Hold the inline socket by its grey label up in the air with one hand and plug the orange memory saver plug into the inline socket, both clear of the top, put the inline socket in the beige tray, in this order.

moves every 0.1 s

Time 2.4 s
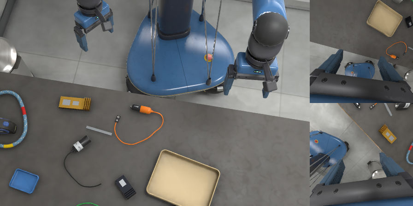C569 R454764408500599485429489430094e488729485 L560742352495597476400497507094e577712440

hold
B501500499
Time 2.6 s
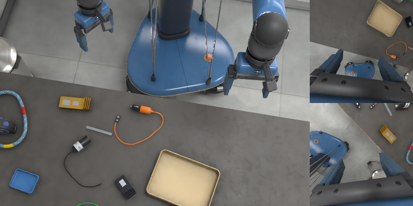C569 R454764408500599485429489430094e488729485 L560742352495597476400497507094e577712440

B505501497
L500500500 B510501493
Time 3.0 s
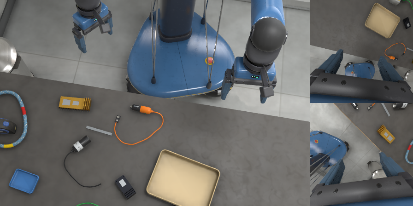C569 R453764405500599485428489432094e489729482 L557741348495597476401497510094e577712435

B524503484
B528503481
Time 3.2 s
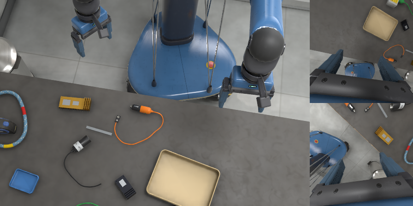C569 R453764401499599485426489434094e490729478 L555742341494597477401497512094e577712429

B530503479
B532503477
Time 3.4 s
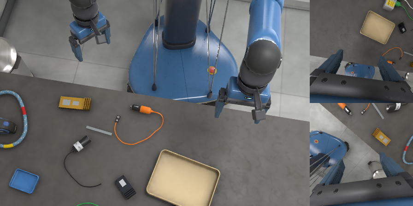C569 R451764397499599485424489436094e491729473 L551742334493597477401497516094e577712421

B534504476
B536504475
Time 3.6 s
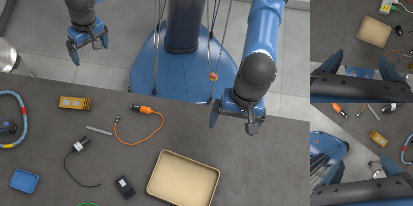C569 R450764393498599485421489439094e492729467 L547742326492597477402497519094e576712412

B536504475
B536504475
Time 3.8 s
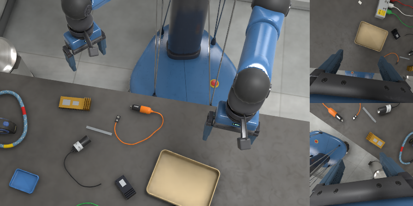C569 R448764390498599485419489442094e493729461 L544742319492597477403497522094e575712403

B535504476
B533503477
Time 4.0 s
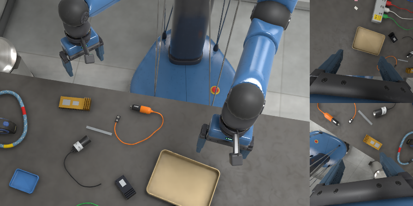C569 R446764384497599486417489445094e494729455 L538742309491597478404497527094e573712394

B531503478
B528503480
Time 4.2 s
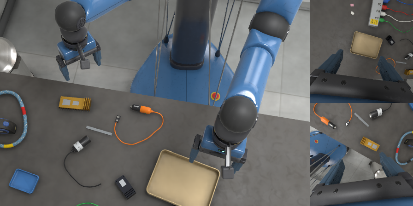C569 R444764380496599486415489448094e494729449 L533742302490597478405497530094e571712386

B525503483
B521502485
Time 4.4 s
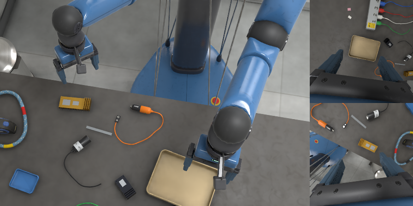C569 R442764378496599486414489450094e495729445 L530742297489597479406497533094e570712379

B516502488
B512502492
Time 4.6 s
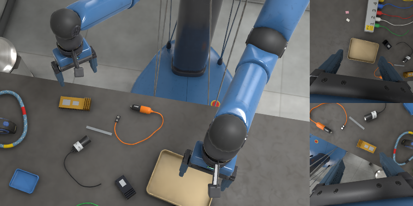C569 R441764376496599486413490452094e495729442 L528742294489597479406497534094e569712375

B507501495
hold
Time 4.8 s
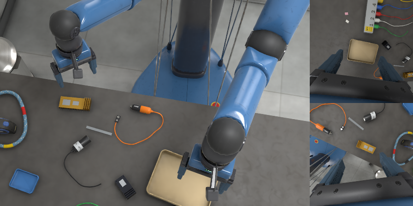C569 R441764375496599486413490453094e495729441 L527742293489597479406497535094e568712373

R500499502
hold
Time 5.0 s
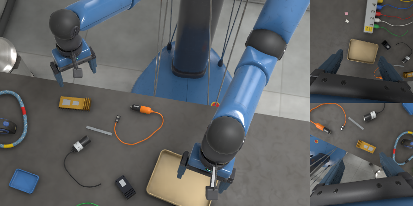C569 R441764376496599486413489452094e495729441 L527742294489597479406497535094e568712373

hold
hold
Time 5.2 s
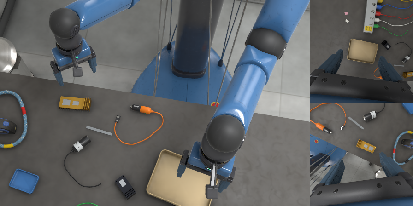C569 R441764376496599486413489453094e495729441 L527742294489597479406497535094e568712373

hold
R503504493498498499466 L499502501496499500466
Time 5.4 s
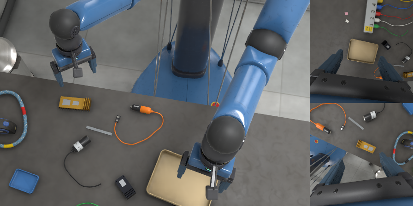C569 R441764376496599486413489452094e495729441 L527742294489597479406497535094e568712373

R506508487495495498500 L498503503492497501500
R510512480491493496500 L497504506488496501500
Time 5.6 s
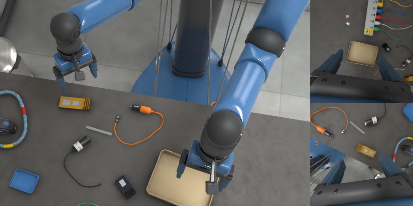C569 R443767371499598480415489449083e495729441 L526743294489595471405499532087e569715376

R515515473488492495500 L496505509484495501500
R517516469486491495500 L495507510482495501500
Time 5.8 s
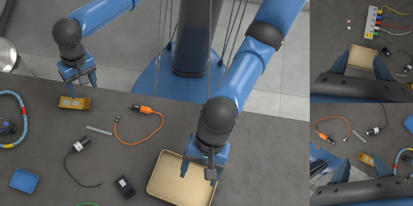C569 R446770365504596471418487444060e495729441 L525744296489590458404502528060e570719383

R519514468484492494500 L495508509482496500500
R519512467483493494500 L495509509483497500500
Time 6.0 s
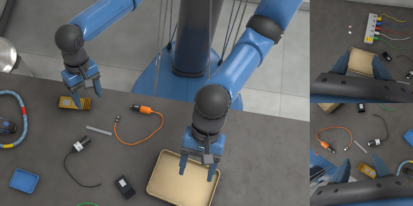C569 R450774358511591460421484441060e495729442 L524746298491584446403506525060e572722390

R519509467483494494500 L495509510483498501500
R518505467483497494500 L494508512483500501500
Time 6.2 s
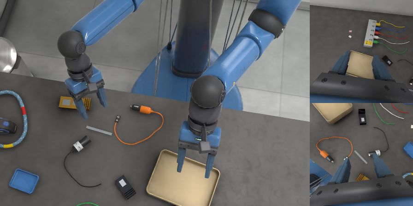C569 R454775352515587452422481440060e495729442 L523748300491578438403507523060e575725397

R517502468482499494500 L494508513484502500500
R515499470481500495500 L494508513484503500500
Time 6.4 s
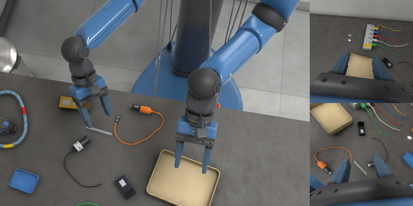C569 R458776343520577439422475443060e495729442 L521750304490567427403511524060e578727404

R512497471481501495500 L493509513484504501500
R508494472482504495500 L493509513485506501500
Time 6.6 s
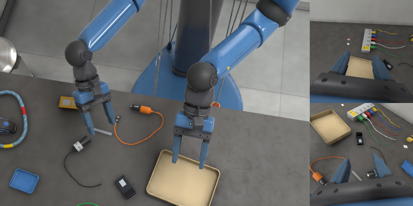C569 R460775337522567429420471448060e495729443 L520752307487558420404513526060e582729409

R505492474483506495500 L492509514486507500500
R501491476483507495500 L491509515486508500500
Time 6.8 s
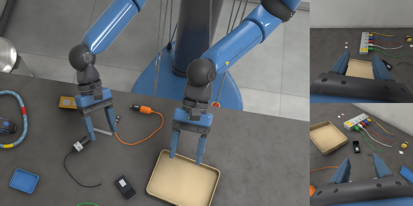C569 R461773331521556420416468456060e494729443 L518754310482549415406516529060e586730414

R497490478484509495500 L491509515487510501500
R494489480485511495500 L491509515488511501500
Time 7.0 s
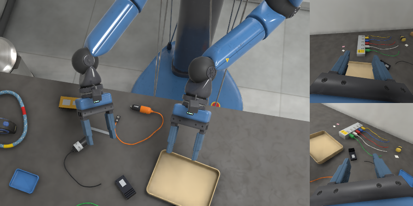C569 R460771326516546413412466466060e494729443 L516756313475540412408519535060e590730417

R490489483486512495500 L491509516489512501500
R486490486488513496500 L491510517490513501500
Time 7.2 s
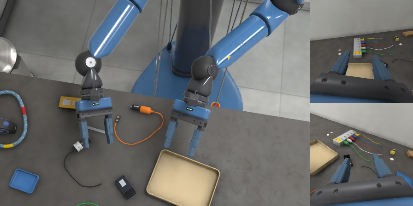C569 R458769323509536407408467478060e494729443 L514758317466533412412521542060e593730420

R483491489489514496500 L491511517491513501500
R481493492490515495500 L491511517493514501500
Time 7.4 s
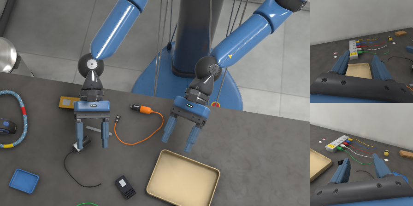C569 R454767321500528404405469491060e493729443 L512761321457527414416524549060e596730423

R479495494492516495500 L490511517494515501500
R477497497494517495500 L490511517495515501500
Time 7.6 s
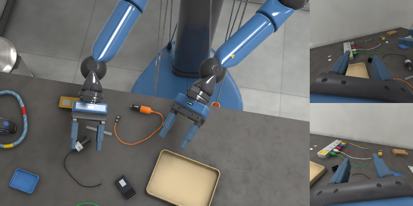C569 R449766319489523403404472504060e493729443 L510763324447523418422525558060e598730425

R476499499495517495500 L491512518497515501500
R476501502496517495500 L491512519498515500500
